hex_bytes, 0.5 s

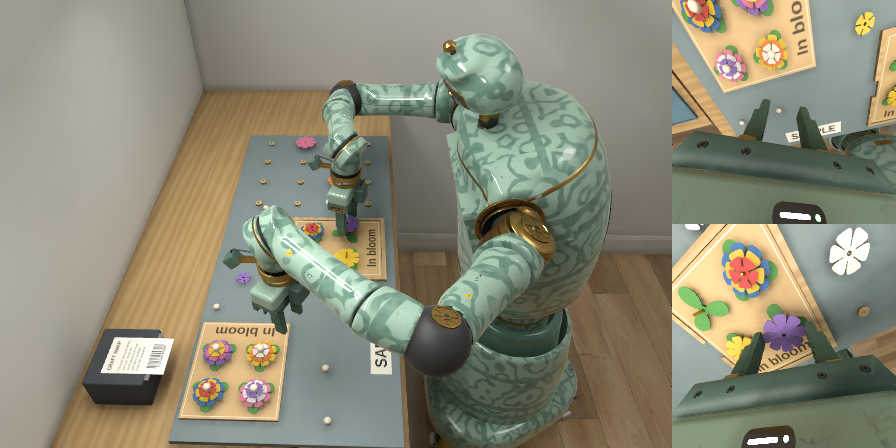R 5 862 927, 1 100 0, 38 0 93, 57. L -104 784 593, 3 100 1, 51 -3 86, 39. Base. Camera 924, -2 68 73, 100 2 0

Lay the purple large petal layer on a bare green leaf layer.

8038078D280080080084B800800800800800800A64800800800
